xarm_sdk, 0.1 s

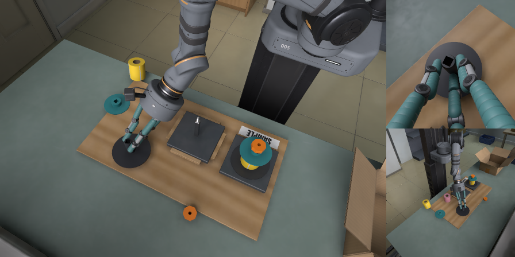R 542 -315 58, 54 -35 -77, -15 -94 32, 28. Camera 774 -25 687, -48 -21 -85, -44 90 3
arm.set_servo_cartesian([541.7, -314.7, 58.4, 157.4, -33.7, 4.0])
arm.set_gripper_position(186)

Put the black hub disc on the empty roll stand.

arm.set_servo_cartesian([526.0, -312.9, 93.4, 157.4, -33.7, 1.0])
arm.set_gripper_position(0)
